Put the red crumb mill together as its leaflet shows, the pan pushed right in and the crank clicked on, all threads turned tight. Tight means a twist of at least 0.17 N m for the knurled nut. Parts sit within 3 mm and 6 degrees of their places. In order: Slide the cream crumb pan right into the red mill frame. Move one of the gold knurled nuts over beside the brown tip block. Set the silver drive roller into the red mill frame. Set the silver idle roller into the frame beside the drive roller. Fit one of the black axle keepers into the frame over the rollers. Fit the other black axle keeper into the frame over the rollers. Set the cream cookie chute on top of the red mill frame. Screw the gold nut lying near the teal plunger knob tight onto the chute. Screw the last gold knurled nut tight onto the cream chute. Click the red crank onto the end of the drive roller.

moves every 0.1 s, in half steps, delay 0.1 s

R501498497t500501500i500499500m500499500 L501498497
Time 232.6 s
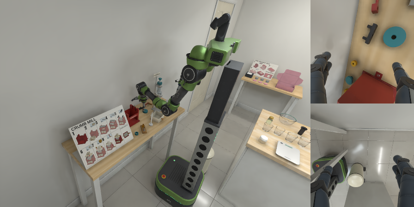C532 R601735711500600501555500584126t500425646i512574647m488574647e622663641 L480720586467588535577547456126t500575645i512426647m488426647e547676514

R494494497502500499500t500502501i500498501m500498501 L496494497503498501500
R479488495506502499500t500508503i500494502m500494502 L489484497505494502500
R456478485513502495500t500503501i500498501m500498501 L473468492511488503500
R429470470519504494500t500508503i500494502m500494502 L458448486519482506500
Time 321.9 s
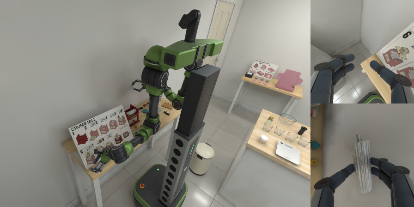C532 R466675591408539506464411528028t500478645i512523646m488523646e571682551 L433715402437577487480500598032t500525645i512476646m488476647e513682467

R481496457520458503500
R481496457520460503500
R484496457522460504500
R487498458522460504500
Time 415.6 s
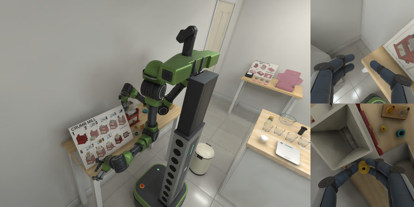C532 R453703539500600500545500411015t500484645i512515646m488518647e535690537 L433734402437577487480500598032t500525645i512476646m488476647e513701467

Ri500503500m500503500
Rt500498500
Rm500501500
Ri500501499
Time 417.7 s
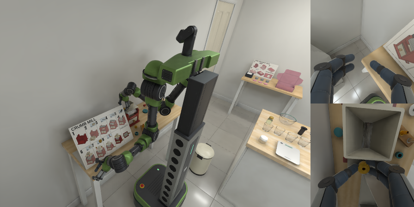C532 R452703539500600500587500450015t500484645i512515646m488518646e540693540 L433734402437577487480500598032t500525645i512476646m488476647e513701467

R503496498500550500500t500516493m500483494
R503496498500578500500m500482494
R502498499501594502500t500519491i500488495m500480493
R500496497501582502500t500521490i500486495m500479492
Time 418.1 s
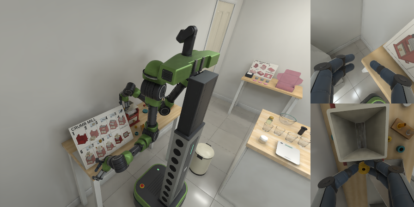C532 R453703540500600500573499431013t500485644i512513645m488517646e538692539 L433734402437577487480500598032t500525645i512476646m488476647e513701467

R499496498501552502500t500521489i500486494m500478491
hold
Rt500520490m500479491
hold
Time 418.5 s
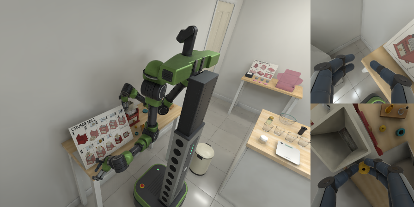C532 R453703540500600500543500410012t500485644i512512645m488517646e534689537 L433734402437577487480500598032t500525645i512476646m488476647e513701467

Rt500519491i500487495m500479492
Rt500510496i500494498m500489497
Rt500501500i500499500m500499500
Rt500499500i500501500m500501500
Rt500498500i500502500m500503500
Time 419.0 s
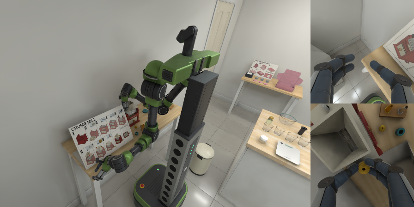C532 R453703539500600500543500410015t500484644i512514646m488518647e534689537 L433734402437577487480500598032t500525645i512476646m488476647e513701467

Rt500498499i500503499
R499498498
hold
hold
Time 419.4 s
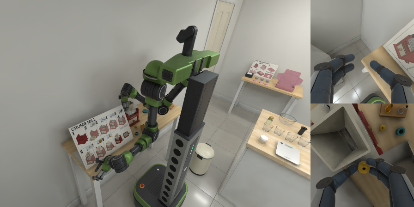C532 R452703539500600500543500410020t500482644i512518646m488521647e534689537 L433734402437577487480500598032t500525645i512476646m488476647e513701467

R503500500500482500500
R504500502500448500500i500498499
R504500502500420500500i500497499
R504498502500406500500
